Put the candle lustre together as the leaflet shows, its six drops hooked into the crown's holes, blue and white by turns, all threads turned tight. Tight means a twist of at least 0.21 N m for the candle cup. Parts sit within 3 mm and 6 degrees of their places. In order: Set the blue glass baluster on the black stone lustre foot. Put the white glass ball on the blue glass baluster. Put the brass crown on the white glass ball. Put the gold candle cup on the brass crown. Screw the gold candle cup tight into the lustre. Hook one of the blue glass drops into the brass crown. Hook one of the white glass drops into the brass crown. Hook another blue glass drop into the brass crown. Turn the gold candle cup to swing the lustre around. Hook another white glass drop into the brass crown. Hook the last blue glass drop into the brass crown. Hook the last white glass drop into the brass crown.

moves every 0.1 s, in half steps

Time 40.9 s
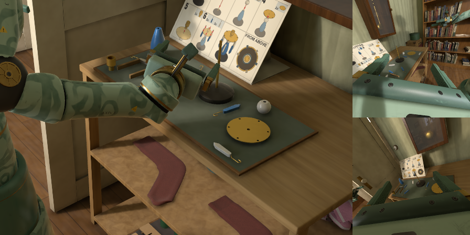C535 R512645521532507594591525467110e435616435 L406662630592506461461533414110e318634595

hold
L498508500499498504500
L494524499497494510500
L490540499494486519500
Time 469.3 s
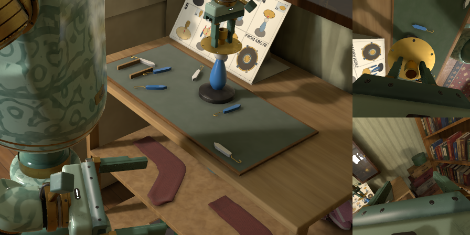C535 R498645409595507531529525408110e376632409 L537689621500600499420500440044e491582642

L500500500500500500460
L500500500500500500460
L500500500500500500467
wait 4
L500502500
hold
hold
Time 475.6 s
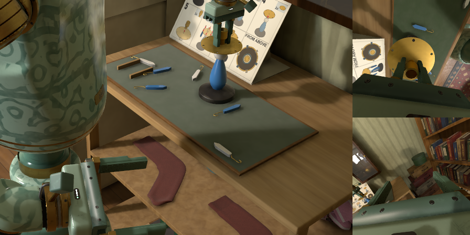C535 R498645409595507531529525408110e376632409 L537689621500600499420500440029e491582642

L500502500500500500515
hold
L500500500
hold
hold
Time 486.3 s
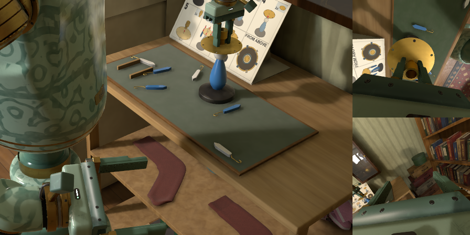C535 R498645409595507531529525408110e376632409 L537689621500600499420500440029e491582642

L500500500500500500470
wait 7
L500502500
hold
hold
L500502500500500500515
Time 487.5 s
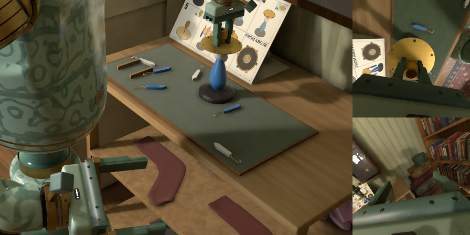C535 R498645409595507531529525408110e376632409 L537689621500600499420500440032e492582642

hold
L498500500
hold
L500500502
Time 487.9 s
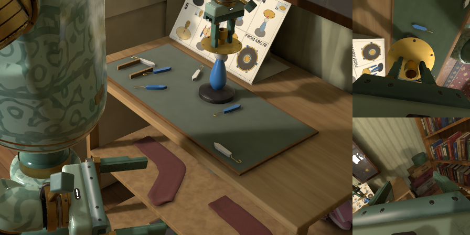C535 R498645409595507531529525408110e376633409 L537689621500600499420500440044e491581642

hold
L500500500500500500460
L500500500500500500460
L500500500500500500460
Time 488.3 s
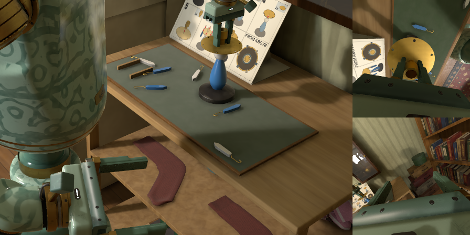C535 R498645409595507531529525408110e376632409 L537689621500600499420500440029e491582642

L500500500500500500490
L500500500500500500490
L500500500500500500490
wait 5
L500502500
hold
hold
L500502500500500500515
hold
L500500500
hold
hold
hold
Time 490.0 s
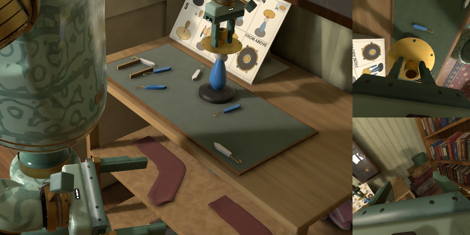C535 R498645409595507531529525408110e376632409 L537689621500600499420500440044e492581642

hold
hold
L498500500500500500460
L500500500500500500460
L500500500500500500471
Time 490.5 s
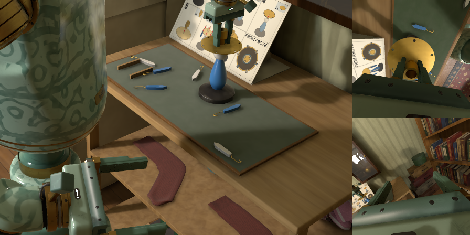C535 R498645409595507531529525408110e376632409 L537689621500600499420500440029e492581642

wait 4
L500502500
hold
hold
L500502500500500500515
hold
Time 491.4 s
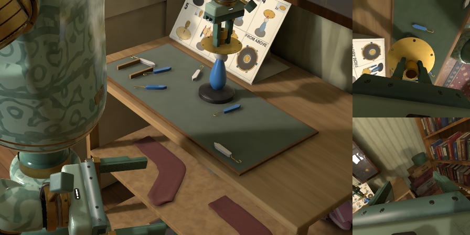C535 R498645409595507531529525408110e376632409 L537689621500600499420500440042e492581642

L500500500
hold
L500500500498500498460
L500500500500500498460
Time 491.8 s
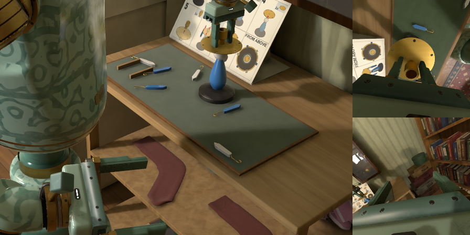C535 R498645409595507531529525408110e376632409 L537689621500600499420500440030e491582642

L498500500500500500471
hold
hold
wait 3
L500502502
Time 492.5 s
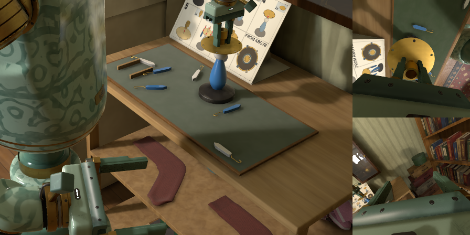C535 R498645409595507531529525408110e376632409 L537689621500600499420500440029e491582642

hold
hold
hold
L498502502500500500515
hold
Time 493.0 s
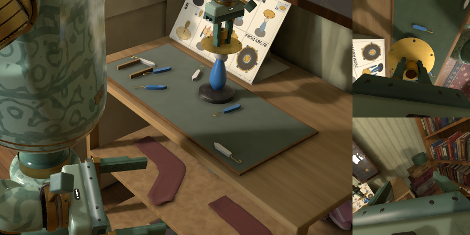C535 R498645409595507531529525408110e376632409 L537689621500600499420500440040e491582642

L500500500
L500500500
hold
L500500500500500500460
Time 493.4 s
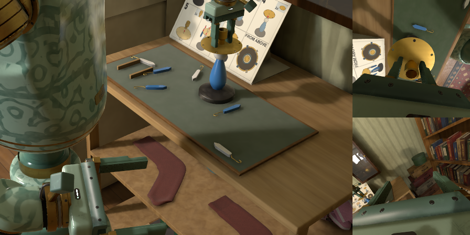C535 R498645409595507531529525408110e376632409 L537689621500600499420500440044e491582642

L500500500500500500460
L500500500500500500464
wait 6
L500502500
hold
hold
L500502500500500500515
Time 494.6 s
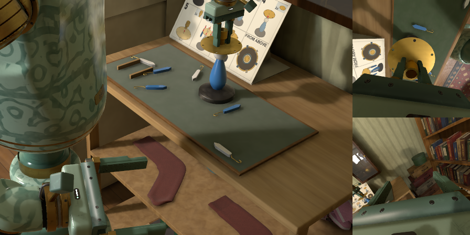C535 R498645409595507531529525408110e376632409 L537689621500600499420500440029e491582642

L500500500
hold
hold
L500500500500500500460
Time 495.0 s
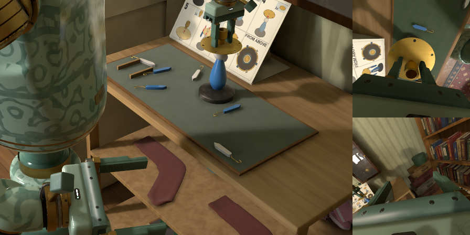C535 R498645409595507531529525408110e376632409 L537689621500600499420500440044e491581642

L500500500500500500460
L500500500500500500470
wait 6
L500502500
hold
hold
L500502500500502500515
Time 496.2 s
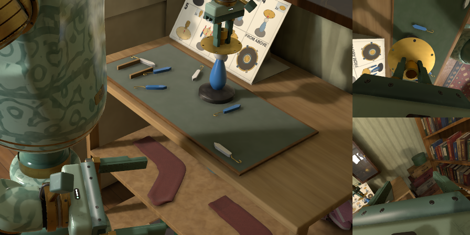C535 R498645409595507531529525408110e376632409 L537689621500600499420500440029e492581642

hold
L498500500
hold
L500500500500500500460
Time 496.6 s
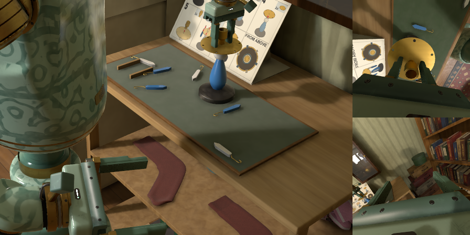C535 R498645409595507531529525408110e376633409 L537689621500600499420500440044e491581642

L500500500500498500460
L500500500500500500467
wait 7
L500502502
hold
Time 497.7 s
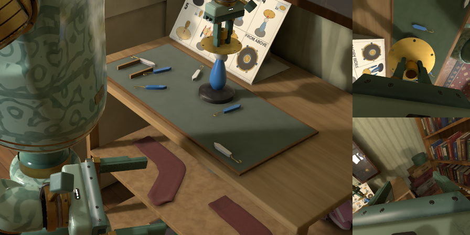C535 R498645409595507531529525408110e376632409 L537689621500600499420500440029e492581642

hold
hold
L500502500500500500515
hold
L498500502
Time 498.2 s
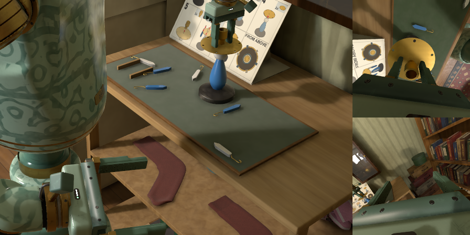C535 R498645409595507531529525408110e376632409 L537689621500600499420500440044e492581642

hold
L500500500500500500460
L500500500500500500460
L500500500500500500470
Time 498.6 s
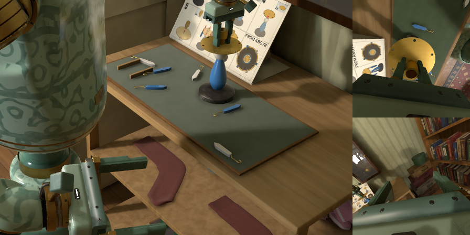C535 R498645409595507531529525408110e376632409 L537689621500600499420500440029e492581642

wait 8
L500502500
hold
hold
L500502500500500500515
L500500500
hold
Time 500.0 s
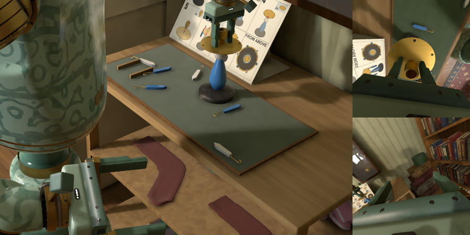C535 R498645409595507531529525408110e376632409 L537689621500600499420500440044e492581642

hold
L500500500500500500460
L500500500500500500460
L500500500500500500470
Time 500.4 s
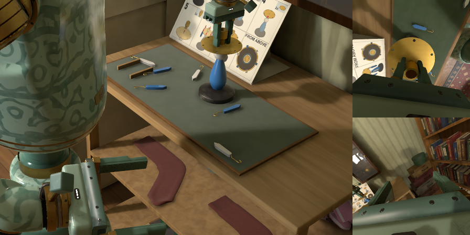C535 R498645409595507531529525408110e376632409 L537689621500600499420500440029e492581642

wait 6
L500502500
hold
hold
L500502500500500500515
L500500500
hold
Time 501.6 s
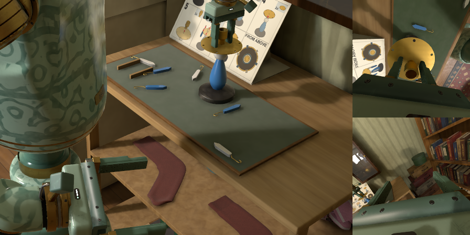C535 R498645409595507531529525408110e376632409 L537689621500600499420500440044e492581642

hold
L498500500500500500460
L500500500500500500460
L500500500498500500460
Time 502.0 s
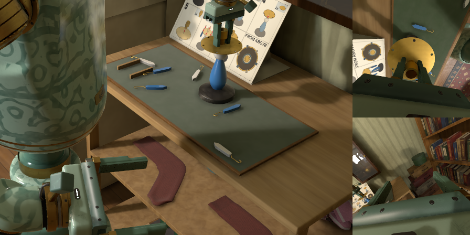C535 R498645409595507531529525408110e376632409 L537689621500600499420499440029e492581642

L500500500500500498490
L500500500500500498490
L500500502500500500490
hold
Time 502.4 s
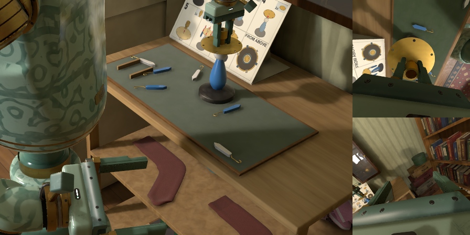C535 R498645409595507531529525408110e376632409 L537689621500600499420500440029e491581642

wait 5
L500502500
hold
hold
L500502500500500500515
hold
L498500502
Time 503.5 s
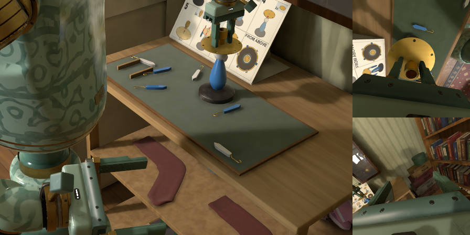C535 R498645409595507531529525408110e376632409 L537689621500600499420500440044e492581642

L498500500
hold
hold
L500500500500500500460
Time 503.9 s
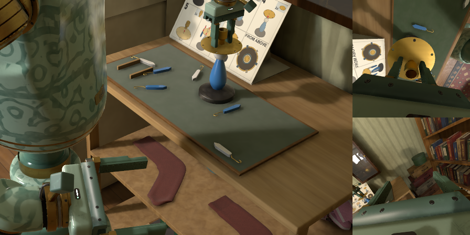C535 R498645409595507531529525408110e376632409 L537689621500600499420500440044e491581642

L500500500500500500460
L500500500500500500467
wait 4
L500502500
hold
hold
hold
L500502500500500500515
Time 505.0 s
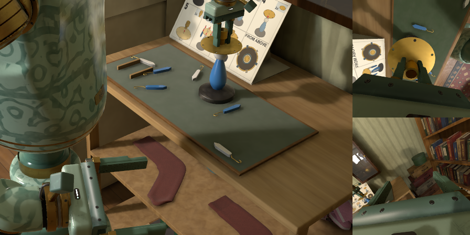C535 R498645409595507531529525408110e376632409 L537689621500600499420500440029e492581642

hold
L500500500
hold
L500500500500500500460
L500500500500500500460
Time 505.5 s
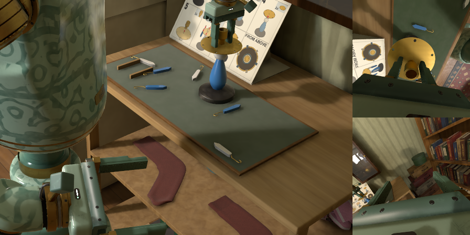C535 R498645409595507531529525408110e376632409 L537689621500600499420500440043e492581642

L500500500500500500460
L500500500500500500490
L500500500500500500490
L500500500500500500490
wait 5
L500502500
hold
hold
L500502500498500500515
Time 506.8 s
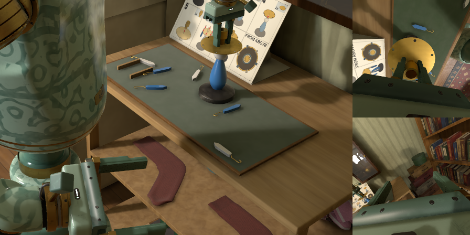C535 R498645409595507531529525408110e376632409 L537689621500600499420500440029e492581642

hold
L500500502
L498500502
hold
